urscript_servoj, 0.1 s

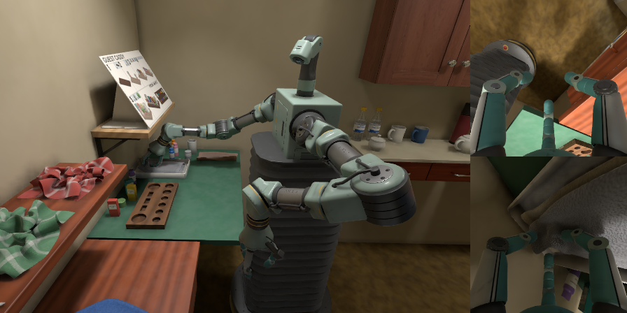R joints 51 27 -34 56 53 -69 -86, 737 -353 852, 60 -4 -80, -34 89 -30, 45, tips 0 -30 146, 28 16 146, -26 15 146. L joints 25 97 -53 138 95 -79 -50, 245 417 904, 0 0 -100, 50 87 0, 60, tips 0 38 146, 33 -19 146, -33 -19 146. Torso joints 409. Base. Camera 358 964 1511, -7 -90 -43, -100 7 4
servoj([0.8876, 0.4752, -0.5964, 0.9742, 0.9188, -1.2004, -1.5008]) # right
rq_move(174) # right
set_thumb([0.000, -0.030, 0.146]) # right
set_index([0.028, 0.016, 0.146]) # right
set_middle([-0.026, 0.015, 0.146]) # right
servoj([0.4309, 1.6874, -0.9180, 2.4105, 1.6598, -1.3830, -0.8723]) # left
rq_move(148) # left
set_thumb([0.000, 0.038, 0.146]) # left
set_index([0.033, -0.019, 0.146]) # left
set_middle([-0.033, -0.019, 0.146]) # left
set_torso([0.409])
set_base([0.000, 0.000, 0.0000])

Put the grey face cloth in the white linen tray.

servoj([0.8951, 0.4772, -0.5940, 0.9798, 0.9335, -1.2262, -1.4940]) # right
rq_move(171) # right
set_thumb([0.000, -0.029, 0.146]) # right
set_index([0.031, 0.017, 0.147]) # right
set_middle([-0.025, 0.015, 0.146]) # right
set_base([0.000, 0.000, -0.0004])
